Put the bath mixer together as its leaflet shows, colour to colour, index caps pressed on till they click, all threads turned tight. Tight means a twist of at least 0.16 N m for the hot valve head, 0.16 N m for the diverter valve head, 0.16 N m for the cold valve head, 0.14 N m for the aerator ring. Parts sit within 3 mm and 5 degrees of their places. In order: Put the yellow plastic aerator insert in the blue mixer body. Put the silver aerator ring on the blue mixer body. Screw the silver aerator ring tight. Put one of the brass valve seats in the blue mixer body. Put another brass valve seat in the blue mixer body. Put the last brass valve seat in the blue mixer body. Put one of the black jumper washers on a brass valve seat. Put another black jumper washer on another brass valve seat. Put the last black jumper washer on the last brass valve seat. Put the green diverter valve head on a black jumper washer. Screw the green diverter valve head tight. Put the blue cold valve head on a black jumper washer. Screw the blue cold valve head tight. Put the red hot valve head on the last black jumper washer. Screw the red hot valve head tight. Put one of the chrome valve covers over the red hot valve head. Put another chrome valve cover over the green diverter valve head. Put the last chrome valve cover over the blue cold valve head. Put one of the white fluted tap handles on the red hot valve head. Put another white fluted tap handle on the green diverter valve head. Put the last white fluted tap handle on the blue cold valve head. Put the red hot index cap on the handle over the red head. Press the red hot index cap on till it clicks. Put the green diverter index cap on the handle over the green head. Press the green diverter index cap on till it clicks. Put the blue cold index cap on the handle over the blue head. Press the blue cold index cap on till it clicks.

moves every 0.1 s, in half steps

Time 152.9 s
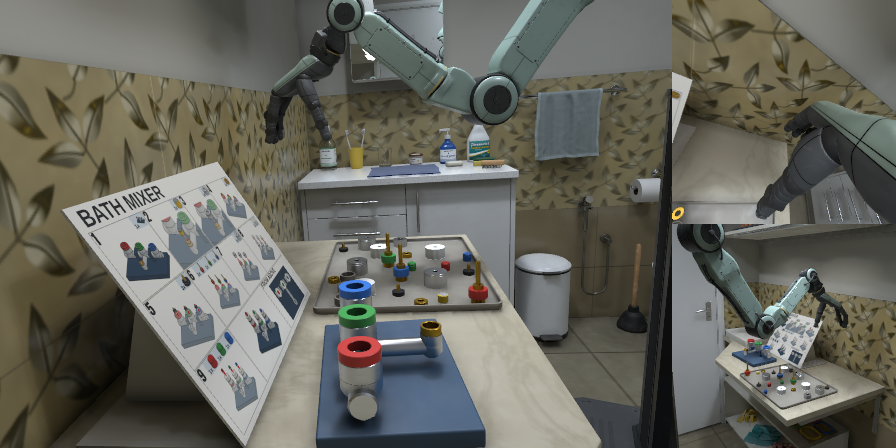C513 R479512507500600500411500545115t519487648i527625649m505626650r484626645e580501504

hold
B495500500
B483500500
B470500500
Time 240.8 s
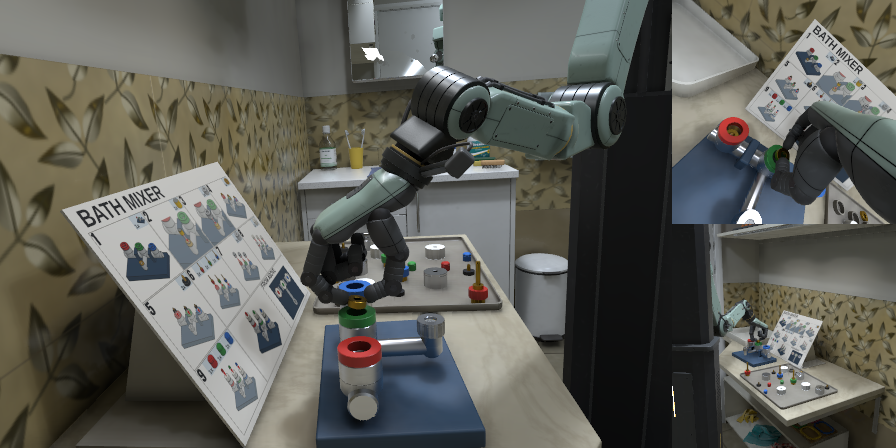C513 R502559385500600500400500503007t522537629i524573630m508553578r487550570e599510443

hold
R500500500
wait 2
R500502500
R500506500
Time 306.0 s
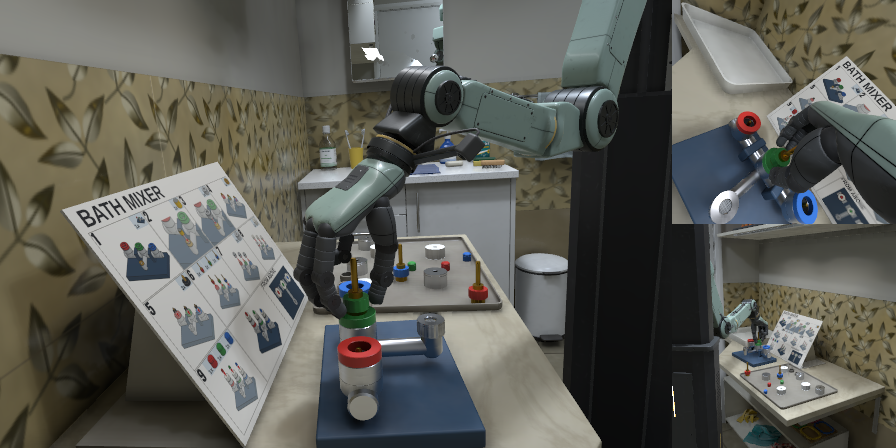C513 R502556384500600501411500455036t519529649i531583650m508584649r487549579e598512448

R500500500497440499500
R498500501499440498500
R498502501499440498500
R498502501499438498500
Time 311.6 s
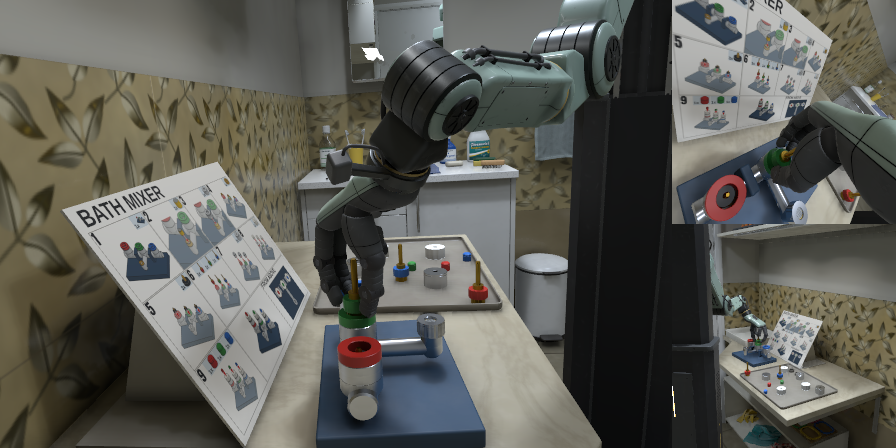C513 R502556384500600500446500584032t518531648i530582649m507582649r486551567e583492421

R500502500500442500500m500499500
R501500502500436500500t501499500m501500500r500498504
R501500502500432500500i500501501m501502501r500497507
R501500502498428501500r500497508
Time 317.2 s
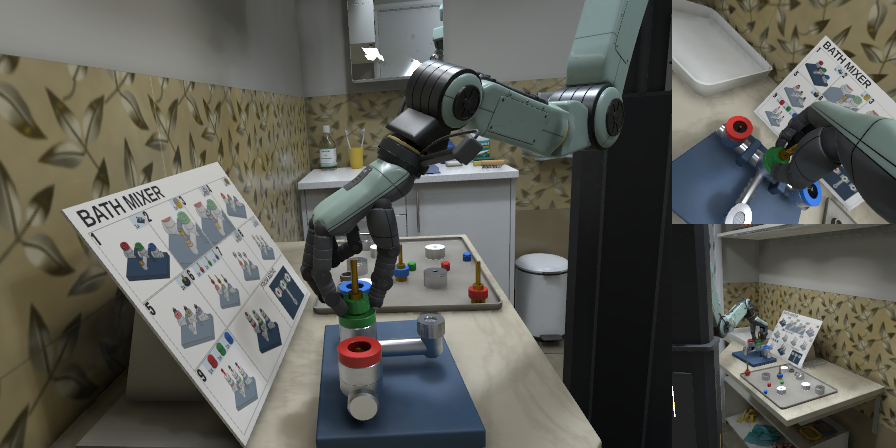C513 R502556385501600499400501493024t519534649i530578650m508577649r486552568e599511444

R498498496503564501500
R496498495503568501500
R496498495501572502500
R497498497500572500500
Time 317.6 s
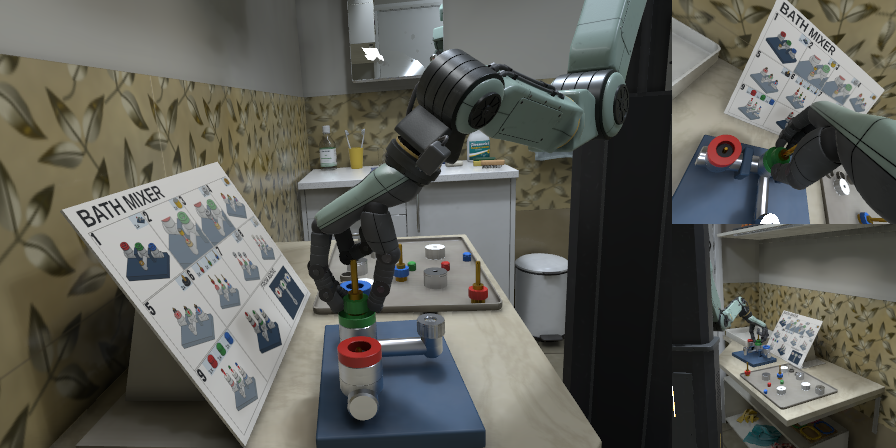C513 R503556384500600499410500544024t519534649i530578650m508577649r486552568e594505434

R497498497502572499500
R497498497502570499500
R495496498502560499500
R495496498502548499500
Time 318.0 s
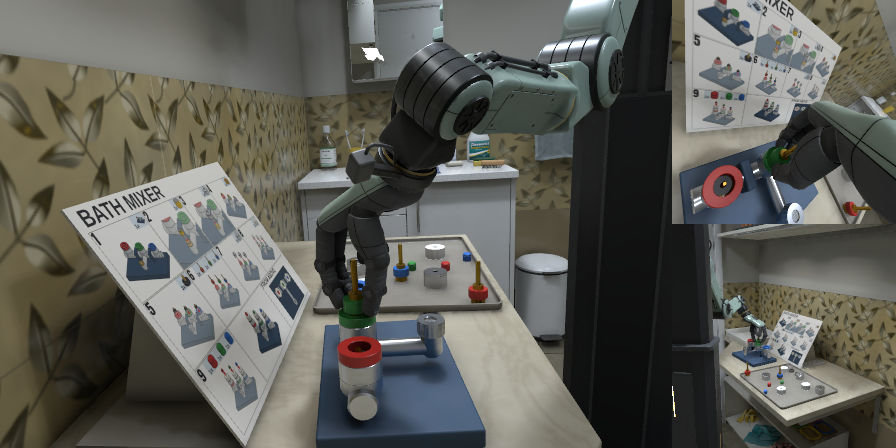C513 R503556384500600499439501579024t518535649i530579650m508578649r486552568e584494422

R496498500500540500500
R496498500500536500500
R498498501502536499500
R498498501502534499500t502506498i500497499m500498499
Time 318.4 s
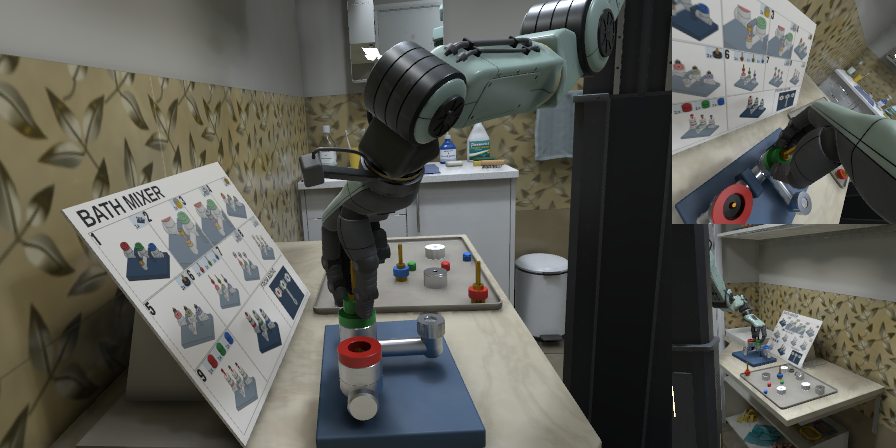C513 R502556384500600500469500595024t520535649i530578650m508578649r486552568e576482415

R496498502500522500500t500501500i500499500m500499500
R498498501500504500500t500499500i500501500m500501500
R498496501500484500500
R498498501500470500500t500499500i500501500m500501500
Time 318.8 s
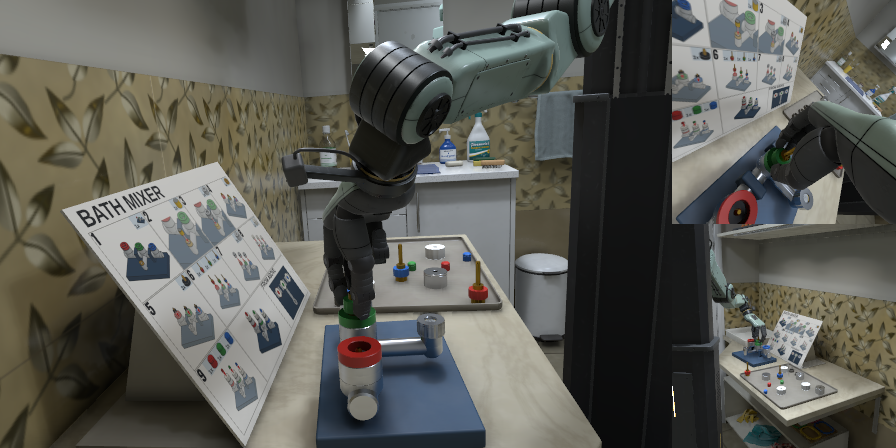C513 R502556384500600500473500596027t519533649i531579650m508580650r486552568e575479414

R500500500500466500500i500502500m500501500
R503502501500466500500t500497500i500504500m500504500
R503502501500466500500t500496500
R501500502500456500500
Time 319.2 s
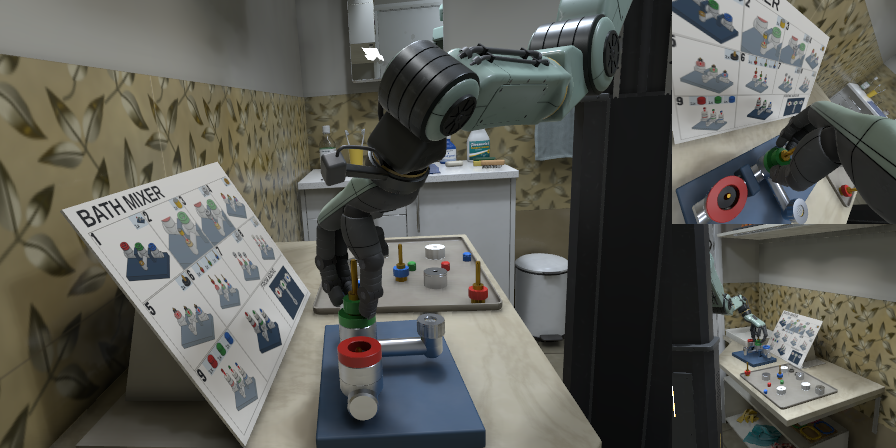C513 R502556384501600500449500586033t519530649i531583650m508583650r486552568e582491420

R500500500498444501500m500501500r500498505
R501500502499436503500m500499500r500499506
R501500502501430502500m500499500r500499506
R501500502500428500500r500499506
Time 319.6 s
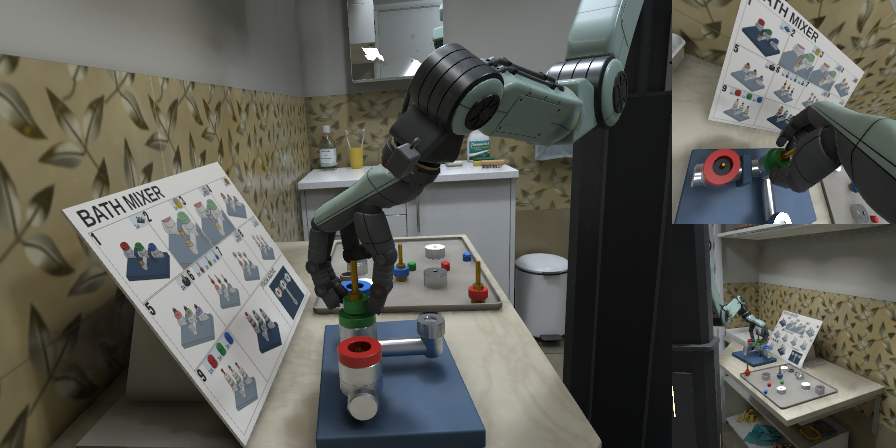C513 R502556384500600500418500558035t519529649i531583650m508583650r487550573e592503431

R500502500498428501500r500498505
R500502500498430501500m500501500r500499504
R501500502500434500500
R500500500500436500500r500500501
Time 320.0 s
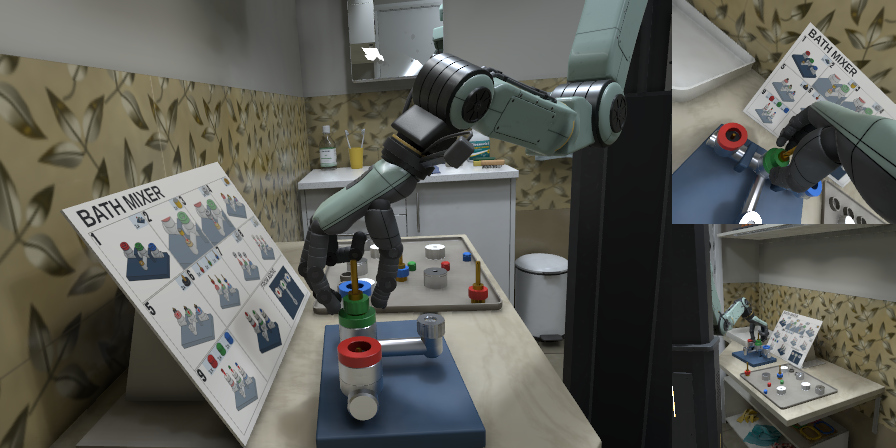C513 R502556384500600501400500501036t519529649i531583650m508584650r487549579e598510442

R500502500498438501500
R500502500497440499500
R500502500499440498500
R498500501497440499500
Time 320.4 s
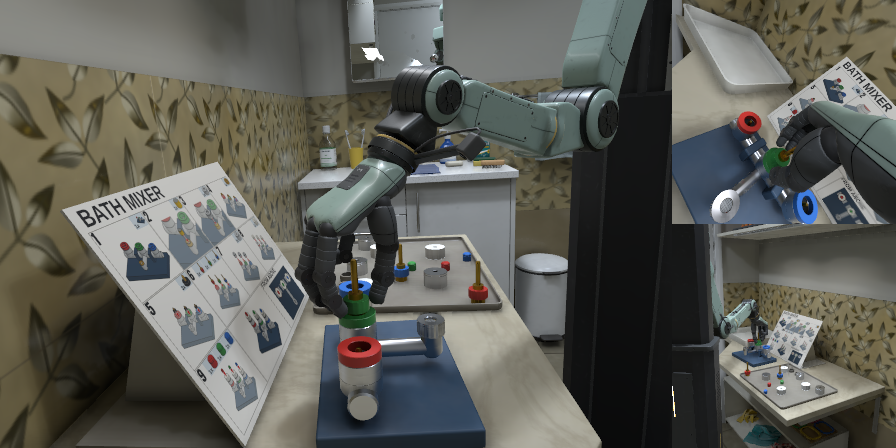C513 R502556384500600501411500455036t519529649i531583650m508584650r487549579e598512448

R498500501497442499500
R498500501499440498500
R500500500499438498500
R500500500499438498500
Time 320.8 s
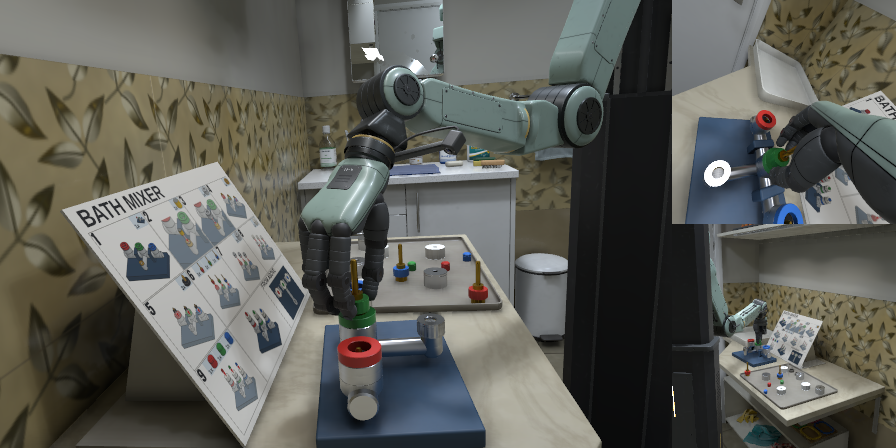C513 R502556384500600501436500423036t519529649i531583650m508584650r487549579e592510450

R498500501499436498500
R498500501499434498500
R500500500499430498500
R499500498499426498500
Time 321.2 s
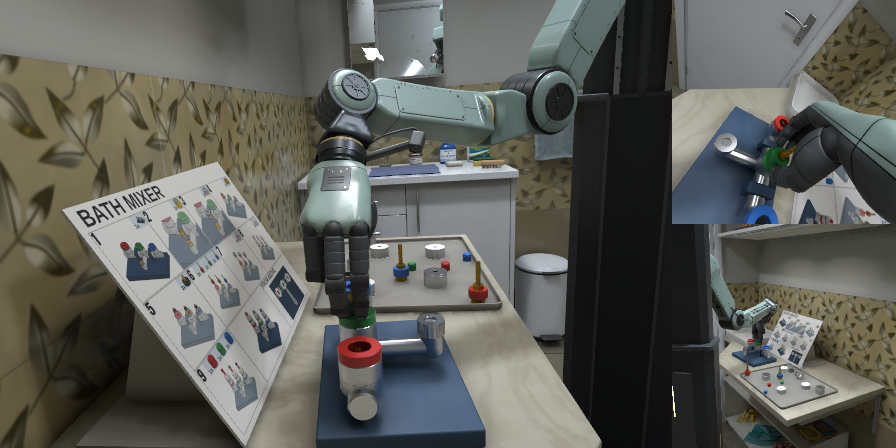C513 R502556384499600500481500402036t519529649i531583650m508584650r487549579e580502448

R498500501499434498500t500505499i500497500m500497500
R500498500501444497500t500506499i500496500m500495500
R502498499502452499500t500505500i500496500
R500498500500454500500t500500501i500499500m500499500
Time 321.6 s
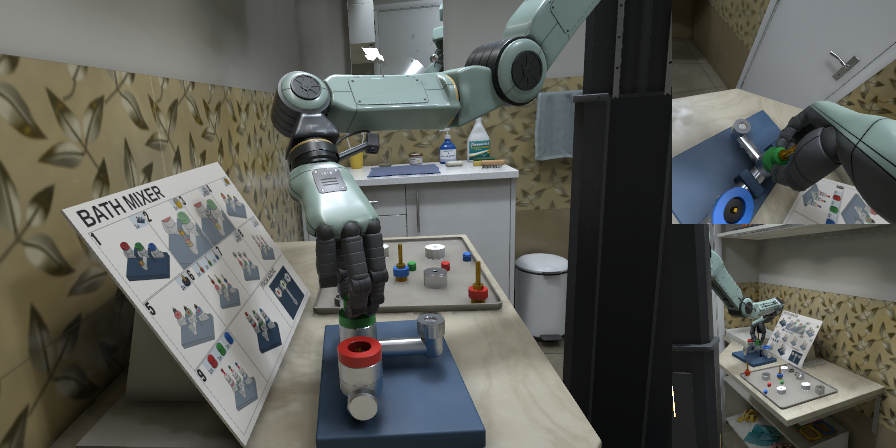C513 R502556384500600500533500406028t519533649i531580650m508580650r487549579e566490444

R500500500500460500500t500503499i500499499m500499499r500500499
R499500498502478499500t501509497i499496499m500497499r500500497
Rt501514496i499494498m500495498r500500496
R500498500500500500500
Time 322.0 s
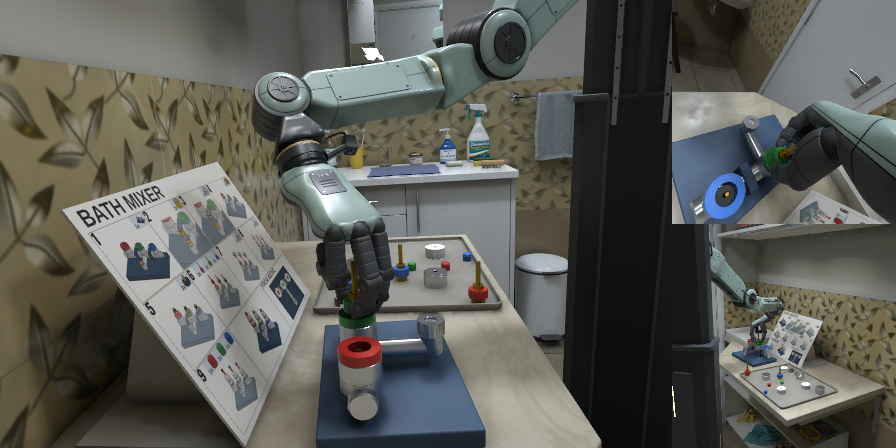C513 R502556384500600500550500414025t520535648i530579649m508578649r487549577e560482440

Rt501513497i499493499m500495499r500500497
R500498500500506500500r500500497
R500498500500524500500i499492499r500500497
R502498499500540500500m499495498r500501497
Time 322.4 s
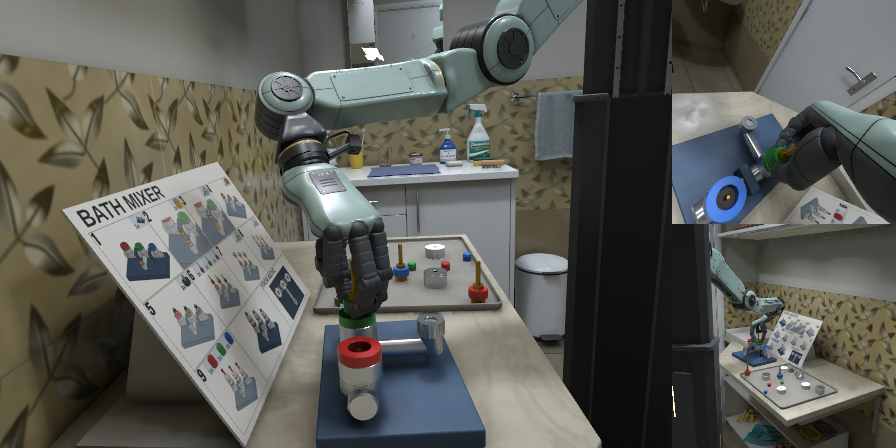C513 R502556384500600500543500410024t520535648i530579650m508578649r487549573e562485442

R502498499500546500500
R502500499500548500500r500501497
R500500500500556500500
R500498500501566502500r500501497
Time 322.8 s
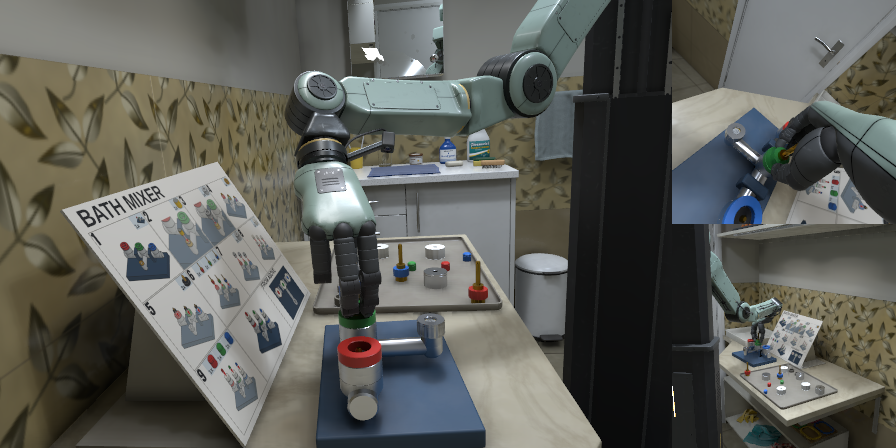C513 R502556384501600500506500400024t519535648i530578650m508577649r487550569e574498447

R502498499501570502500
R502500499498570501500
R501500497498568501500
R501498497501564502500
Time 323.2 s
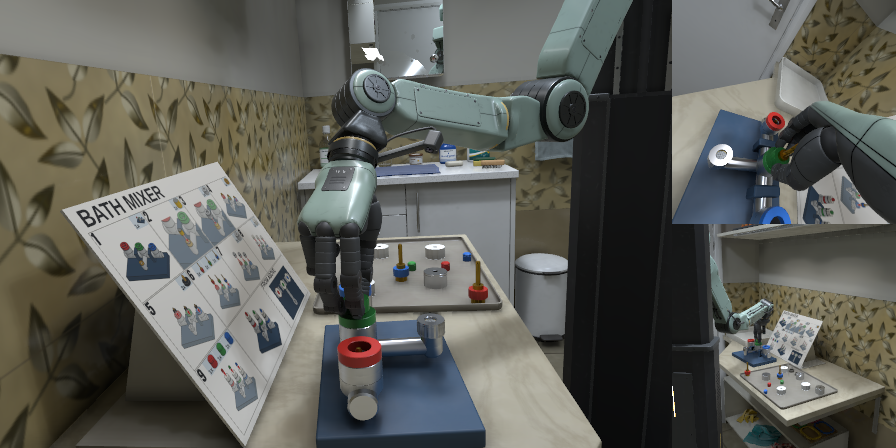C513 R502556385501600500454500411024t518534648i530578650m507577649r487551567e589508450

R499498498501562502500
R499498498500560500500
R501498497502560499500t502512497i499494498m500497499r500501500
R499500498503560501500
